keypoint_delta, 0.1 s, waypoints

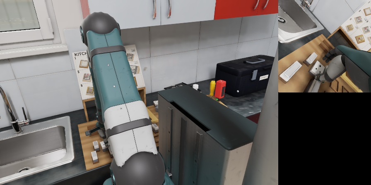R -209 583 725, 3 100 4, -42 -3 91, 55, tips 15 12 124, 21 82 126, 4 82 126. Base. Camera 652, -2 42 91, 100 6 0

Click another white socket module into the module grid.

R499507501499500504503500496t500500500i500500500m501500500 B500500500
